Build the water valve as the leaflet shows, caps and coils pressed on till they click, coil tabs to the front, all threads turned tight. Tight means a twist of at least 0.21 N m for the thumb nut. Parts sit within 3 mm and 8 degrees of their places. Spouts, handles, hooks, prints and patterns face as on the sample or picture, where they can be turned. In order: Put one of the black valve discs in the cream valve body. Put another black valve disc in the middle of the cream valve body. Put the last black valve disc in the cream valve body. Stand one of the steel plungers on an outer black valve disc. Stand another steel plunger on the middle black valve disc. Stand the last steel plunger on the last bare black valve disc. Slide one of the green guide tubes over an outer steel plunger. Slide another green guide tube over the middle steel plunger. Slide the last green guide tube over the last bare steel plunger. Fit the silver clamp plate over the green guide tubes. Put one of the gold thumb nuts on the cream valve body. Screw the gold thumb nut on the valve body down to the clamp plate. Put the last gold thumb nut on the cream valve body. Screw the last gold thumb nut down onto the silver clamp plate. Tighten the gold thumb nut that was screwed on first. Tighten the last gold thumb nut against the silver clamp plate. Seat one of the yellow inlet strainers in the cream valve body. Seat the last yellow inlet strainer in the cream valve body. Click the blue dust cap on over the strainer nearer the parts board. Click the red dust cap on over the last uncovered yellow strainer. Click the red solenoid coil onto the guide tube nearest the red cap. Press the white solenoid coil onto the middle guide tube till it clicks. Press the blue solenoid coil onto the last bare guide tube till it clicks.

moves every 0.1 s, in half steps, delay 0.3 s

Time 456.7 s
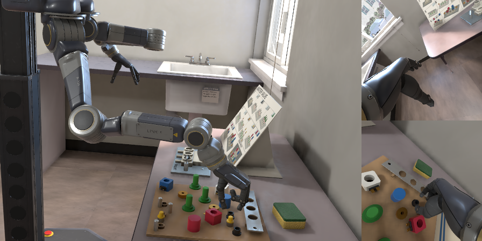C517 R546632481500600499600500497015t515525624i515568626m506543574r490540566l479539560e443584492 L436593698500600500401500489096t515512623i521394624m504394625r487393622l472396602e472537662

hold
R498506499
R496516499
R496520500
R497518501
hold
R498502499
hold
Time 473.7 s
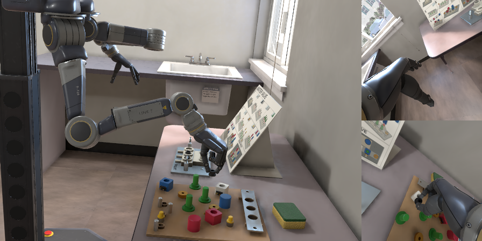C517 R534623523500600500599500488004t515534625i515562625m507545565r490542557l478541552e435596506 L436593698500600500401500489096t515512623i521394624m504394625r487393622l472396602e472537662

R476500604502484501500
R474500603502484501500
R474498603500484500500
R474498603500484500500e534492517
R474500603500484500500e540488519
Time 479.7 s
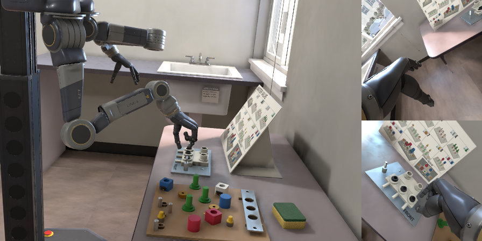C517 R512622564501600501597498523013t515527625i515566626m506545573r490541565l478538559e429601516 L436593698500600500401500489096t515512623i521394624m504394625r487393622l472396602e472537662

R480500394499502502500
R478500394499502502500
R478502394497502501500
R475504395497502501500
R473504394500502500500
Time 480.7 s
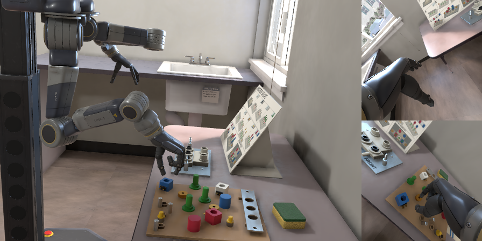C517 R500623506501600500598499519012t515527625i515566626m506543574r490540566l478539560e411604527 L436593698500600500401500489096t515512623i521394624m504394625r487393622l472396602e472537662

R489524466e505500504
R494516487
hold
hold
R498498499
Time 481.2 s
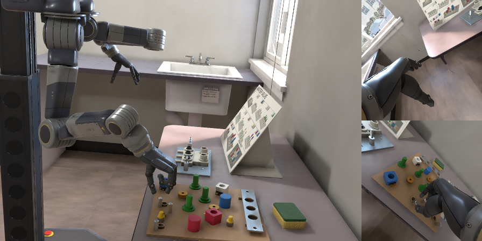C517 R495629489501600501599499516012t515527625i515566626m506543574r490540566l478539560e411603522 L436593698500600500401500489096t515512623i521394624m504394625r487393622l472396602e472537662

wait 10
R498510499
R500520500
R500524500
R498522499
R498514499
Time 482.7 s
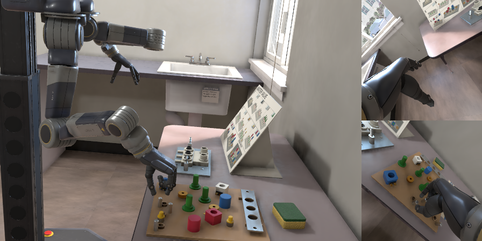C517 R495630489500600500599499516012t515527625i515566626m506543574r490540566l478539560e411603523 L436593698500600500401500489096t515512623i521394624m504394625r487393622l472396602e472537662

hold
hold
Rt500505500i500495500
Rt500506500i500494500
Rt500506500i500494500
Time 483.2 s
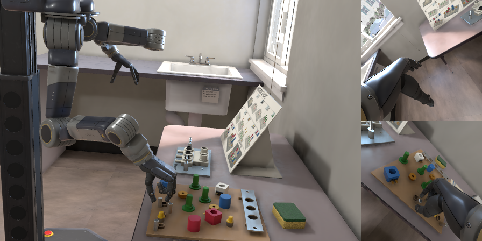C517 R496634488500600500599499516012t515527625i515566626m506543574r490540566l478539560e411604525 L436593698500600500401500489096t515512623i521394624m504394625r487393622l472396602e472537662

Rt500506500i501494500
Rt500505500i501494500
hold
Rt500505498i500495498
Rt501508497i501492497m500500497r500500497l501500497
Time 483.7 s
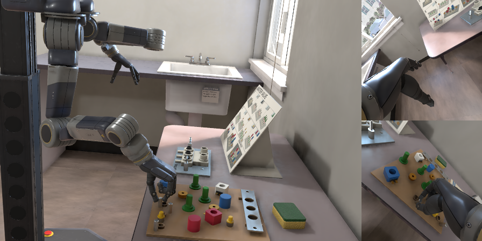C517 R496634489500600500599499516002t515534625i516559626m506543574r490540566l478539560e411604525 L436593698500600500401500489096t515512623i521394624m504394625r487393622l472396602e472537662

hold
Rt501510497i502491497m500500497r500500497
Rm500500497r500500497l500500498
Rm500500497l500500498
Rm500500497r500500497l500500498
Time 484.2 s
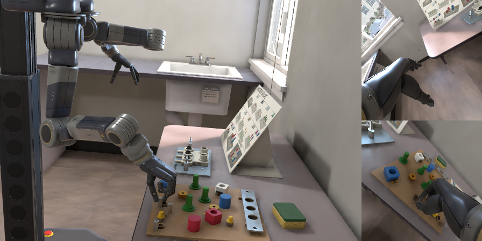C517 R496634488500600500599499516000t515535625i516558626m506544571r491540563l479539557e411604525 L436593698500600500401500489096t515512623i521394624m504394625r487393622l472396602e472537662

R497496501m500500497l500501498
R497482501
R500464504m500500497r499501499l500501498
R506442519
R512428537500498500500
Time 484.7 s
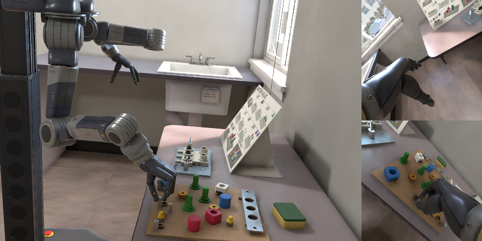C517 R496634489500600501599500516000t515535625i517558626m506544567r491540559l479540554e411604525 L436593698500600500401500489096t515512623i521394624m504394625r487393622l472396602e472537662

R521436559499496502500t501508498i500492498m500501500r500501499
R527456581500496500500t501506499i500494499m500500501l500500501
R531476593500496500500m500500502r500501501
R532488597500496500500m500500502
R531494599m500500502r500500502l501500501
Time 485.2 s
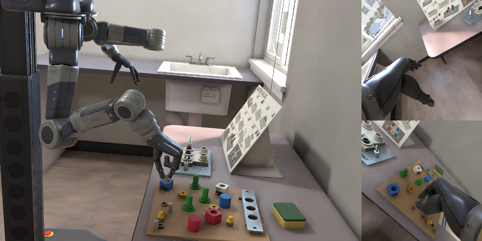C517 R500618499500600500598500518001t515535625i516558626m506544565r490541558l478541552e413603520 L436593698500600500401500489096t515512623i521394624m504394625r487393622l472396602e472537662

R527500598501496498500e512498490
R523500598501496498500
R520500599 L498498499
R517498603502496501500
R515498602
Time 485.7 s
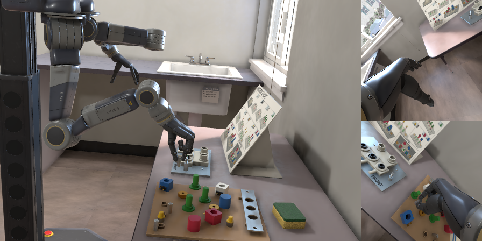C517 R508616526500600499598500522001t515535625i516558626m506544567r490541560l479541554e416603519 L436593698500600500401500489096t515512623i521394624m504394625r487393622l472396602e472537662

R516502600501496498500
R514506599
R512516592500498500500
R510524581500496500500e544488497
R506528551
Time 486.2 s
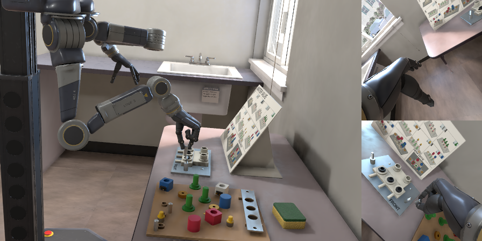C517 R514617554500600500597500525001t515535625i516558626m506544568r490541560l479541554e426601515 L436593698500600500401500489096t515512623i521394624m504394625r487393622l472396602e472537662

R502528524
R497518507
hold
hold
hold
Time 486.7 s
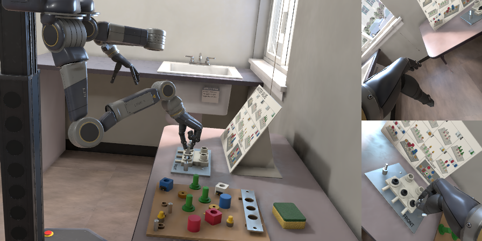C517 R516624570500600499596500527001t515535625i516558626m506544568r490541560l479541554e434599516 L436593699500600500401500489096t515512623i521394624m504394625r487393622l472396602e472537662

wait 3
R498500499501500498500
R498502499501500496500
R498506499502500494500
R499508497
R499508497
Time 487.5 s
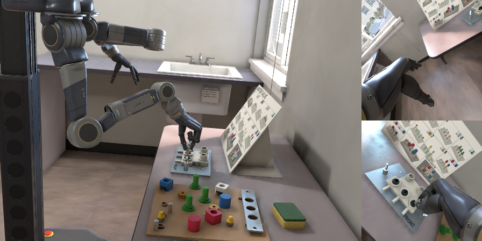C517 R516624570501600500596500527001t515535625i516558626m506544568r490541560l479541554e433599516 L436593699500600500401500489096t515512623i521394624m504394625r487393622l472396602e472537662

R500508500
R498508499
R498508499t502507498l500500501
R498508499
R498506499
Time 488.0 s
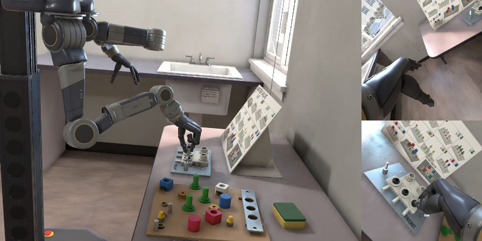C517 R516626570503600501596497527001t515535625i516558626m506544568r490541560l479541554e430600517 L436593699500600500401500489096t515512623i521394624m504394625r487393622l472396602e472537662

R499504497
R499502497
hold
hold
hold
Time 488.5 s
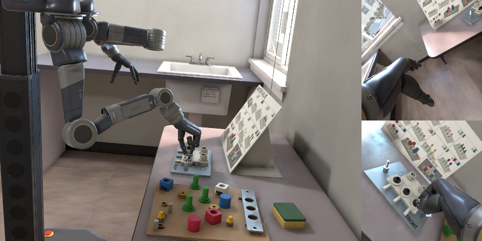C517 R516628570503600501596497527001t516535625i516558627m506544568r490541560l478541555e429601518 L436593699500600500401500489096t515512623i521394624m504394625r487393622l472396602e472537662

hold
Rt500503499i500496499
Rt500499500i500499500
Rt500499500i500502500
R498498499t500498500i500503500
Rt500497500i499504500
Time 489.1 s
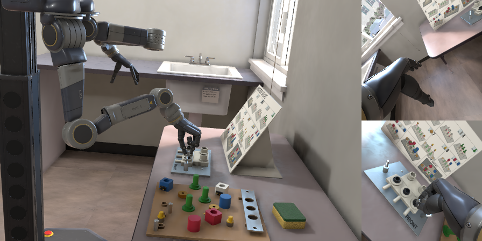C517 R516628570503600501596497527001t516535625i516558627m506544568r490541560l478541555e429601518 L436593699500600500401500489096t515512623i521394624m504394625r487393622l472396602e472537662

Rt500495499i499506499m500500502r500500501l500500501
Rt500498499i500503499r500500502l500500502
Ri500501499m500500502
R499496497m500500502r500500502l500500502
R499482497m500500502r500500502
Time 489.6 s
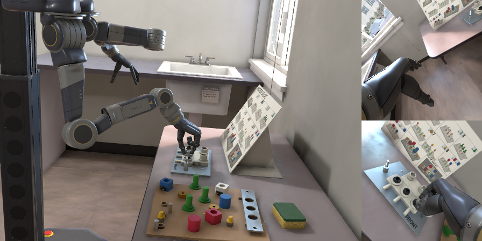C517 R516628570503600500596497527008t516530625i515563626m506544569r490541561l478541555e429601518 L436593699500600500401500489096t515512623i521394624m504394625r487393622l472396602e472537662

R496466492m500500502r500500502
R492464463500502500500m500500502r500500502l500499501
R488472429t500497500i500503500m500500502
R486484407501504503500r500499501e455508500
R484494396501504503500m500500502r500499501l501500501e452508508
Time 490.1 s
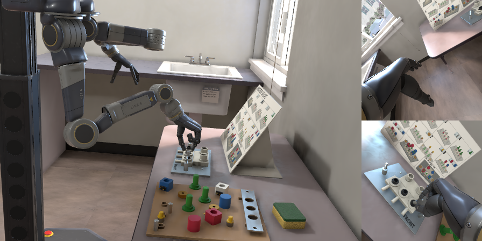C517 R516623569503600500596497526008t516530624i515563625m507544572r490541564l478541558e430600517 L436593699500600500401500489096t515512623i521394624m504394625r487393622l472396602e472537662

R483500391499504502500e453508517
R484500394l501500501e465506519
R484500394499504502500e476504512
R484500394499504502500l500499500e486502503
R484500394497504501500e492500493
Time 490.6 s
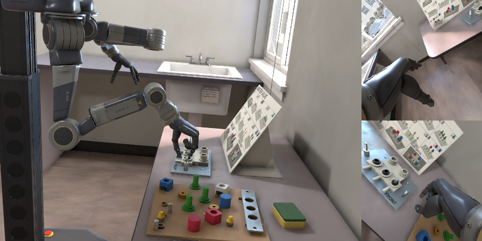C517 R512621542502600501597498523012t515528624i515566625m507544575r490540566l479540559e418603520 L436593698500600500401500489096t515512623i521394624m504394625r487393622l472396602e472537662

R483500391497504501500e498498482
R483500391500504500500e501496475
R484498394500504500500
R484498394499504502500
R484502396499504502500
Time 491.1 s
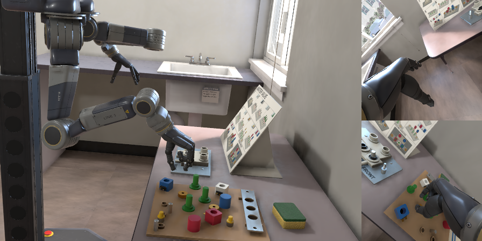C517 R508621512501600500598499519012t515528624i515566625m507544575r490540566l478539559e414603520 L436593698500600500401500489096t515512623i521394624m504394625r487393622l472396602e472537662

R485514409500504500500
R489526427500504500500
R493534457
R497534486
R497522501
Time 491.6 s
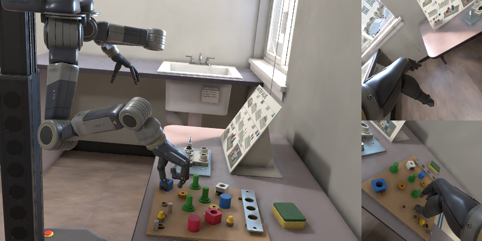C517 R504623485501600500599499516012t515528624i515566625m507544575r490540566l478539559e415601511 L436593698500600500401500489096t515512623i521394624m504394625r487393622l472396602e472537662

hold
hold
hold
hold
hold
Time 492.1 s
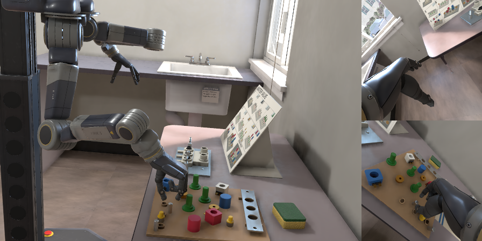C517 R503629482500600500599500515012t515528624i515566625m507544575r490540566l478539559e415601512 L436593698500600500401500489096t515512623i521394624m504394625r487393622l472396602e472537662

hold
R499498502
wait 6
R498510499
R498522499
R498526499
R498524499
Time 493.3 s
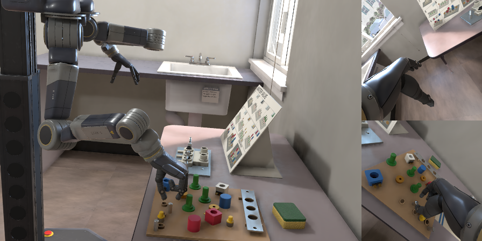C517 R503629482500600500599500515012t515528624i515566625m507544575r490540566l478539559e415601512 L436593698500600500401500489096t515512623i521394624m504394625r487393622l472396602e472537662

R498514499
hold
hold
Rt500504500i500495500
hold
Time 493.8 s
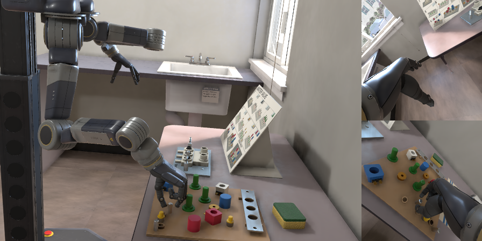C517 R503635482500600500599500515012t515528624i515566625m507544575r490540566l478539559e414602514 L436593698500600500401500489096t515512623i521394624m504394625r487393622l472396602e472537662

R497500501i500495500
Rt499503500i500495500
Rt499503500i500495500
R498498499t500503500i501494500
Rt500504500i501494500
Rt500502500i500496499m500500499
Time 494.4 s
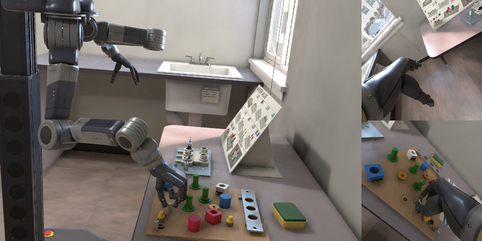C517 R503635482500600500599500515005t515532624i515560626m507544575r490540566l478539559e414602514 L436593698500600500401500489096t515512623i521394624m504394625r487393622l472396602e472537662

Rt501506498i501494497m500500497r500500497l501501498
hold
Rt501509498i502492498m500500497r500500497l501500497
Ri501492498m500500497r500500497l500500498
Ri501491498m500500497r500500497l500500498
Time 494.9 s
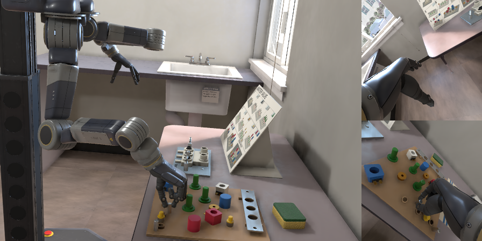C517 R503635482500600500599500515002t515533625i516556626m507544573r490540565l479539559e414602514 L436593698500600500401500489096t515512623i521394624m504394625r487393622l472396602e472537662

Ri501491497m500500497r500500497l500500498
Rm500500497l500501498
R499490502m500500497r500501498l500501498
R499472504m500500497
R500450517e501496485
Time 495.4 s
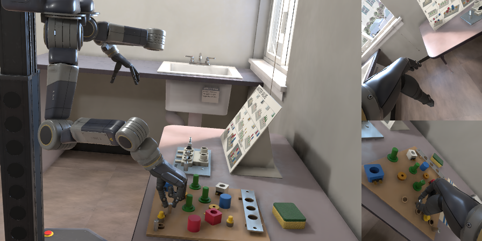C517 R503635482500600500599500515001t515534625i516556626m507544569r490540561l479540555e414602514 L436593698500600500401500489096t515512623i521394624m504394625r487393622l472396602e472537662

R504434540500498500500r499501499l500501499
R508432565500496500500
R511444585500496500500
R510460598500496500500
R512472605500496500500
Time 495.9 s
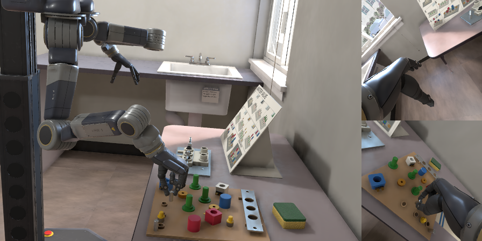C517 R504625486500600500599500515001t515534625i516556626m507544565r490541558l478541553e415601512 L436593698500600500401500489096t515512623i521394624m504394625r487393622l472396602e472537662

R512480605502496501500
R512486605
R513492607500498500500e513498500
R513496607500496500500e517496494
R512498605e526496495
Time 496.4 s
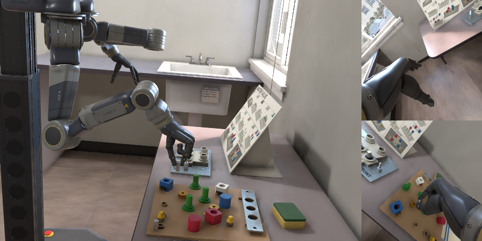C517 R508614513500600500598500519001t515534625i516556626m507544565r490542558l478541552e417602516 L436593698500600500401500489096t515512623i521394624m504394625r487393622l472396602e472537662

R511500607e534496494
R513502607501498498500e542492490
R514504606501496498500
R512508605
R512512605502496501500
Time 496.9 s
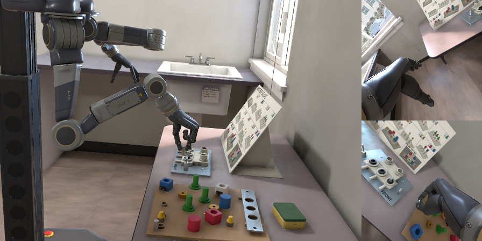C517 R512613543500600500598501521001t515534625i516556626m507544565r490542558l478541552e423601515 L436593698500600500401500489096t515512623i521394624m504394625r487393622l472396602e472537662

R512518600
R510528593501496498500
R508532571501496498500
R504532540e518494509
R501524515
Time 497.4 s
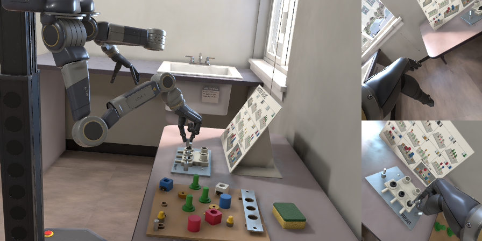C517 R516617572499600500597501524001t515534625i516556626m507544565r490542558l478541552e439597516 L436593698500600500401500489096t515512623i521394624m504394625r487393622l472396602e472537662

R499512502
hold
hold
hold
R498498499500498500500
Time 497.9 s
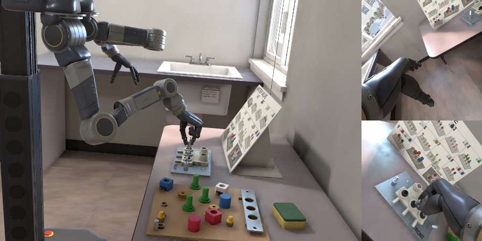C517 R517624583500600500597500526001t515534625i516556626m507544565r490542558l478541552e444596518 L436593699500600500401500489096t515512623i521394624m504394625r487393622l472396602e472537662

hold
hold
hold
hold
R499498497
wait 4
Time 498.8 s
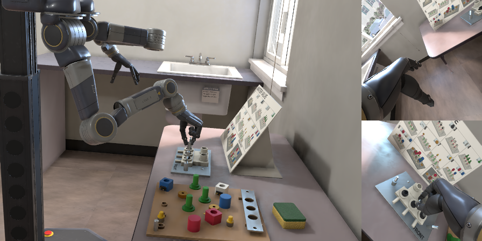C517 R517624583500600500596500527001t515534625i516556626m507544565r490542558l478541552e443596518 L436593699500600500401500489096t515512623i521394624m504394625r487393622l472396602e472537662

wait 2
R497500497501500498500
R495504496501500496500
R494506498501500496500
R496508499
R498508499t501509497r500501499
R500508500
R498508499
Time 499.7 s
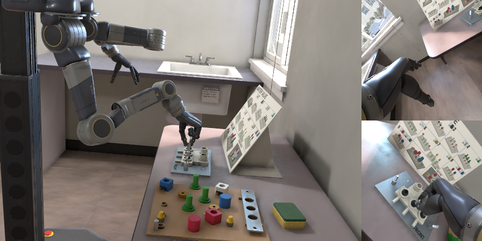C517 R517625583502600501596498527001t515534625i516556626m507544565r490542558l478541552e441597518 L436593699500600500401500489096t515512623i521394624m504394625r487393622l472396602e472537662

R499508497
R499508497
R498506499
R498504499
R498502499
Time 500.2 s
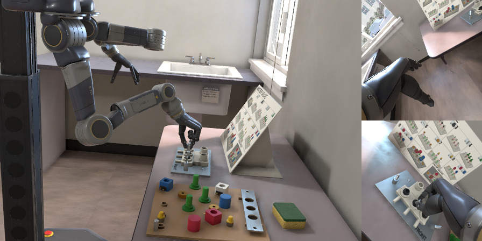C517 R517627583502600500596498527001t515534624i516556626m507544565r490542557l478542552e440598518 L436593699500600500401500489096t515512623i521394624m504394625r487393622l472396602e472537662

hold
hold
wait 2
Rt501505499i501496499
R499498497t500501500i500499500
Rt500498500i500501500
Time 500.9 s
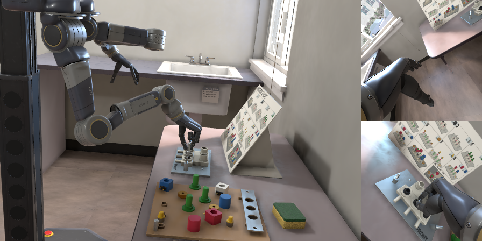C517 R517629583502600501596498527001t515534624i516556626m507544565r490542557l478542552e439598519 L436593699500600500401500489096t515512623i521394624m504394625r487393622l472396602e472537662

Rt500497500i500502500
R498498499t500496500i499504500
Ri499504500
Rt500499500i499505500m500500502r500500502l500499502
Rt500501500i500503499m500500504r500500504l500498503
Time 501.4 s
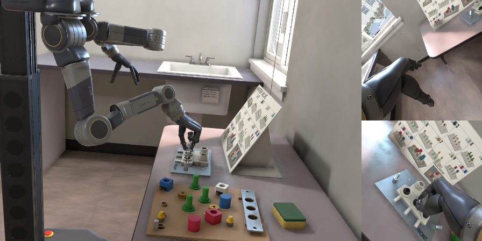C517 R517628583502600501596498527004t515532625i516558626m507544565r490542557l478542552e439598519 L436593699500600500401500489096t515512623i521394624m504394625r487393622l472396602e472537662

R499496497r500500504l500499502
R498482493r500498506l501498503
R496468483501502498500t500497500i499504500m500500502r500498504l501499503
R491464456500504500500r500499503l501499503
R485470426500508500500m499500502r500500502
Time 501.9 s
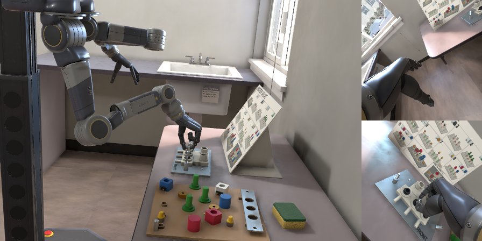C517 R517628583502600501596498527008t515530625i516563625m507544568r490542561l478540555e439598519 L436593699500600500401500489096t515512623i521394624m504394625r487393622l472396602e472537662

R482482406500508500500i500501500m499500502l500500502e439516492
R481494397499508502500m500500502e429516501
R480500394499508502500m500500502e430516516
R479502396499508502500m500500502
R481500397500508500500
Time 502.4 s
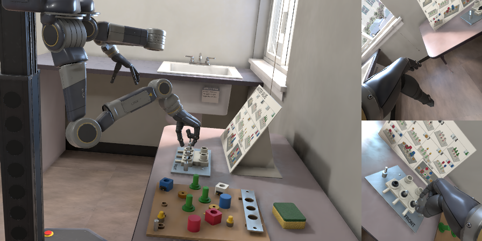C517 R514621568503600501597497522013t515527625i515566625m506544571r490541566l479538559e430600517 L436593699500600500401500489096t515512623i521394624m504394625r487393622l472396602e472537662

R482500395500508500500
R480500394499508502500m500500501
R480500394497508501500
R482498395497508501500
R481500397499508502500
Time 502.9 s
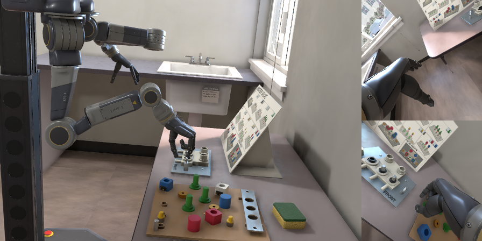C517 R509621539502600501599498514013t515527625i515567625m506544573r490541566l478539560e413604526 L436593699500600500401500489096t515512623i521394624m504394625r487393622l472396602e472537662

R481500397499508502500
R482500395500508500500
R480500394500508500500e505496463
R480498394500508500500
R480498394499508502500
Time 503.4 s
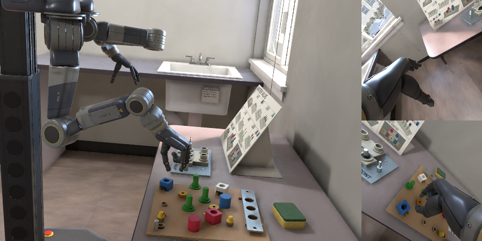C517 R504621510501600500600499507013t515527625i515567625m506544574r490541566l478539560e412604527 L436593698500600500401500489096t515512623i521394624m504394625r487393622l472396602e472537662

R481500397499508502500
R481500397500508500500
R480502399500510500500
R481514408498510499500
R484528422498508499500
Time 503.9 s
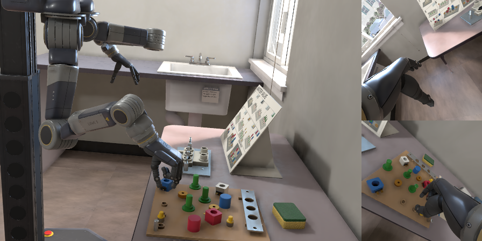C517 R499621481500600500600500499013t515527625i515567625m506544574r490541566l478539560e414602515 L436593698500600500401500489096t515512623i521394624m504394625r487393622l472396602e472537662

R490534452e496492482
R497532480
R497518497
hold
R497500501
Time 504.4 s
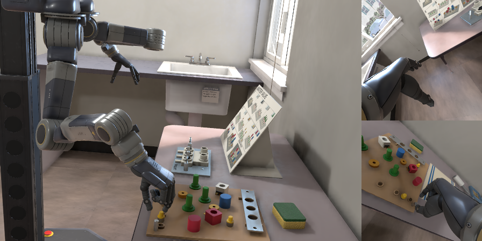C517 R495626459500600500600500492013t515527625i515567625m506544574r490541566l478539560e414599506 L436593698500600500401500489096t515512623i521394624m504394625r487393622l472396602e472537662

hold
hold
hold
R499498502
hold
